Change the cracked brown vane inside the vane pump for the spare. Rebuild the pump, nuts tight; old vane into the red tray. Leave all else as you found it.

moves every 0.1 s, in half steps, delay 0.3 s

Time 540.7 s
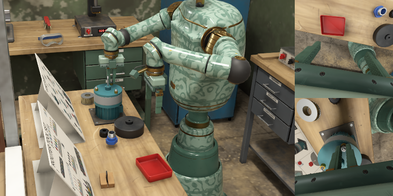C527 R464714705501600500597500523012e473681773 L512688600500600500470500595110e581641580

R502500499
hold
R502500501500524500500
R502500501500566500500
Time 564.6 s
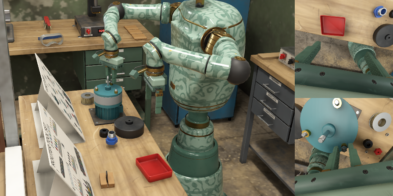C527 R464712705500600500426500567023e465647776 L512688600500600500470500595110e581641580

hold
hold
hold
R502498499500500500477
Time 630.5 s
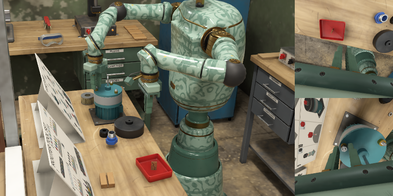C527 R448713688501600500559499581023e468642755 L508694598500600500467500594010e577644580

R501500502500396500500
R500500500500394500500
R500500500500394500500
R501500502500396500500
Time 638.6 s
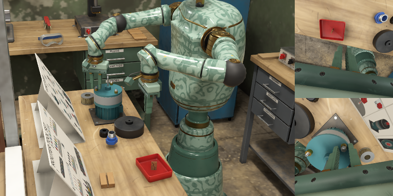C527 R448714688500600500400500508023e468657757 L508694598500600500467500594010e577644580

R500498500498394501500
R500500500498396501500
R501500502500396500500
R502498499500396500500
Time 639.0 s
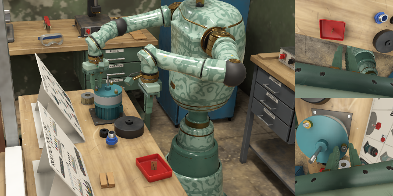C527 R448714688501600500425501433023e469662757 L508694598500600500467500594010e577644580

R502500499498396501500
R500500500498396501500
R501500502501396502500
R502498501501396502500
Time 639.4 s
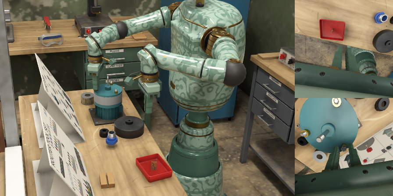C527 R448714688501600500496500400023e470666756 L508694598500600500467500594010e577644580

R502500499500394500500
R500500500500394500500
R501500502500404500500
R500498500500442500500
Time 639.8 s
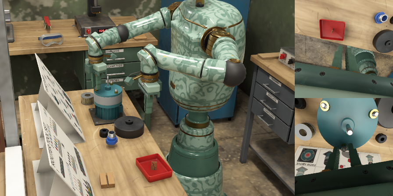C527 R448714688500600500569500428023e471670755 L508694598500600500467500594010e577644580

R500498500500480500500
hold
R502500501500500500500
hold
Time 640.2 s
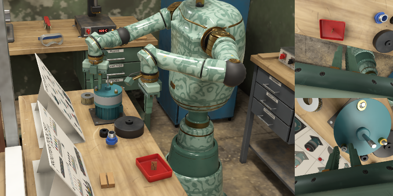C527 R448714688500600500599500486023e473673754 L508694598500600500467500594010e577644580

R501500502500500500477
hold
hold
hold
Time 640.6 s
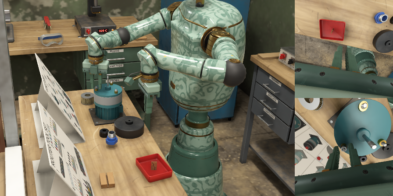C527 R448714688501600500599500487023e473673754 L508694598500600500467500594010e577644580

R500498500500508500500
R500498500500546500500e498500501
R500498500500586500500
R500498500500606500500
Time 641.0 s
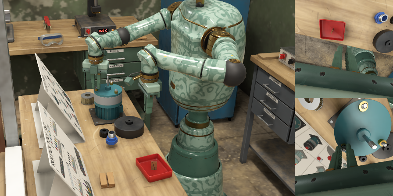C527 R448714688501600500599499486012e473673754 L508694598500600500467500594010e577644580

R500498500500608500500
R500498500500606500500
R500498500501608502500
R500498500501608502500
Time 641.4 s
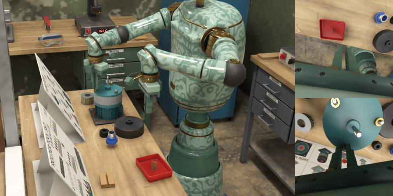C527 R448714688501600500571499429012e472671755 L508693598500600500467500594010e577644580

R502498499500608500500
R502498499500608500500
R502498499500608500500
R502498499500608500500
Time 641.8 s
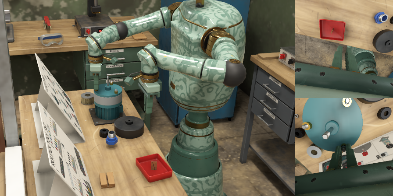C527 R448714688500600500496500400012e470666757 L508694598500600500467500594010e577644580

R502498499500608500500
R502498499500608500500
R502498499500608500500
R502498499500608500500
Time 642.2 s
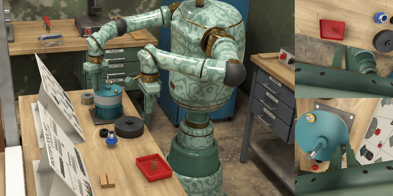C527 R448714688500600500423500436012e469662757 L507694598500600500467500594010e577644580

R502498501500608500500
R502498501500606500500
R502498501500608500500
R502498501500608500500
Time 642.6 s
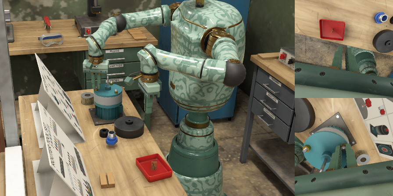C527 R448714688500600500401500513012e468656757 L507694598500600500467500594010e577644580

R502498501500606500500
R502498501502606499500
R502498501502608499500
R502498501500608500500
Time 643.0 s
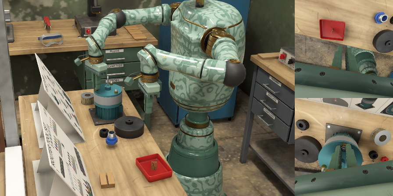C527 R448714688500600500443500582012e467651757 L507694598500600500467500594010e577644580

R502498501500600500500
R502498501500562500500
hold
hold
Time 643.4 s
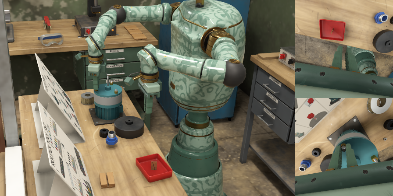C527 R448714688500600500520500598012e467646756 L508694598500600500467500594010e577644580

R501498502500502500500
R501498502500502500510
hold
hold
hold
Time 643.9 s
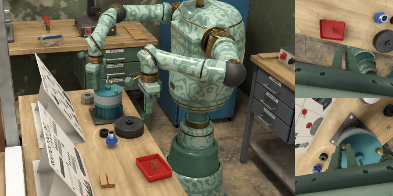C527 R448714688501600500537500593013e468644756 L508694598500600500467500594010e577644580

R500498500
R502486499
R502474501
R503470511500496500500
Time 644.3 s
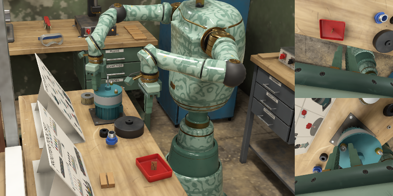C527 R448713688501600500538500593023e468644756 L508694598500600500467500594010e577644580

R507470523500492500500
R514478548500486500500
R521492571500480500500e491498574
R526506586500478500500
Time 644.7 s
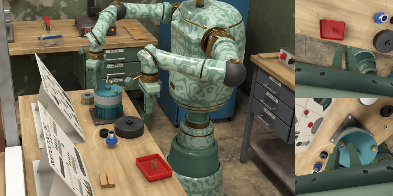C527 R449708690500600500536500593023e467641757 L508694598500600500467500594010e577644580

R528518592502478499500
R528528592501476498500
R527536590501476498500 L500500500
R529542587502476499500
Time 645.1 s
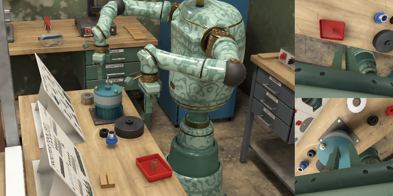C527 R453707705499600500522501598023e466640773 L508694598500600500467500594010e577644580

R528548586502476499500
R524556580500476500500
R523562575499476498500
R522570566501476498500
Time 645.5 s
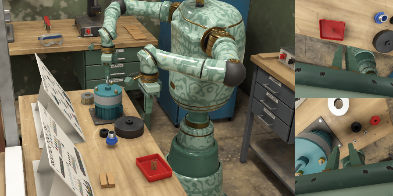C527 R459716725500600500503500600023e468644792 L507694598500600500467500594010e577644580

R519576557500476500500
R513578542500478500500
R508574527500480500500
R504556513501486502500
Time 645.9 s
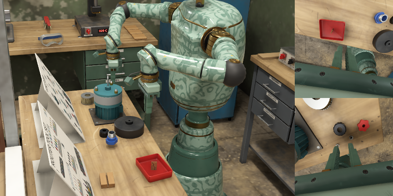C527 R464731741500600500485500599023e473653807 L507694598500600500467500594010e577644580

R504534505501492502500
R502516501500496500500
hold
hold
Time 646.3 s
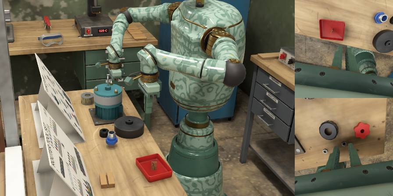C527 R465745746500600500472500596023e477662811 L507694598500600500467500594010e577644580

hold
R500502500
R501508502
R501516502
R500520500
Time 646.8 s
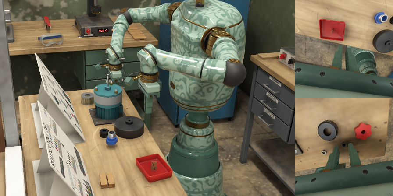C527 R465746746500600500471500596023e477663811 L507694598500600500467500594010e577644580

R500516500
R500510500
hold
hold
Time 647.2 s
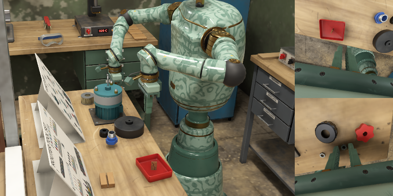C527 R465750746500600500471500596023e477665810 L507694598500600500467500594010e577644580

R502498499500500500477
hold
hold
R501500502
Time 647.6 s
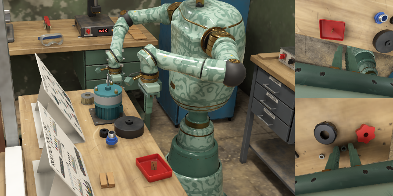C527 R465751746500600500471500596023e477665810 L507694598500600500467500594010e577644580

hold
R500494500
R500488500
R500482500
R501476502
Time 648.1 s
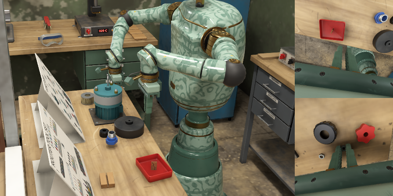C527 R465751746500600501471499596012e477665810 L507694598500600500467500594010e577644580

R501480502
R502486499
hold
R500498500
